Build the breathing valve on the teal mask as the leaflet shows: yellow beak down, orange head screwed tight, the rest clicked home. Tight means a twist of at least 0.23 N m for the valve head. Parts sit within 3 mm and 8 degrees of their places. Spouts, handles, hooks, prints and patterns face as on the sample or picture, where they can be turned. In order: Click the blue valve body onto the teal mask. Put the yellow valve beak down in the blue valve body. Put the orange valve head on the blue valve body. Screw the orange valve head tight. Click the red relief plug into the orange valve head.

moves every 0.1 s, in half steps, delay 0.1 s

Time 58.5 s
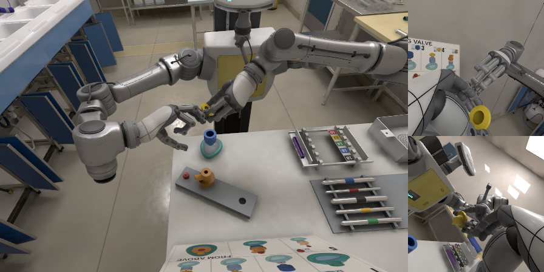C547 R486603349566574513556440557070t512508634i526594635m507594636r489544571e402607397 L498601371424564508514504599037t514478634i526424635m506424635r489453560e625575382

R525546491485490527500 L503530526493504461500t500489498
R524546489483490528500 L502530524493502461500t500488498
R521546490483492528500 L501530524493502461500t499488498
R521546492485492527500 L499532525495500460500t499488498
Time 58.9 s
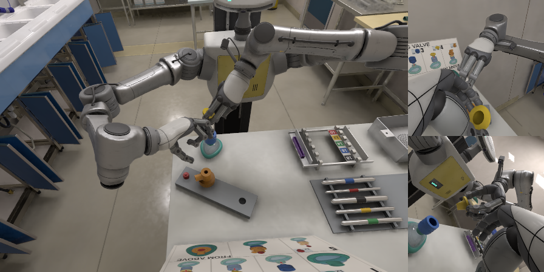C547 R490615346547588507562461569070t512508634i526594635m507594636r489544571e408604391 L499610376448585505518505598037t514478634i525424635m506424635r489453560e616566383

R519546494485490527500 L498534523495500460500t499488498
R518548497485490527500 L497534519495498462500t499488498
R516548499485490527500 L496536513497498462500t499488498
R512546500484490525500 L496534509497498462500t499488498
